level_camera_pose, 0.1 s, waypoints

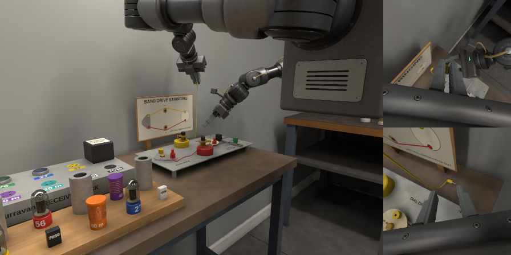R 64 216 1106, -70 70 11, 16 0 99, 35. L 23 17 1059, 24 71 66, 94 0 -34, 9. Base. Camera 309, 0 21 98, 100 0 0
R516554527430570511516500599035 L506504515524571566594500466009 B500500500

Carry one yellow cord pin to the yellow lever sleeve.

R516554526430571510514500599035 L508497520524571566594500466000
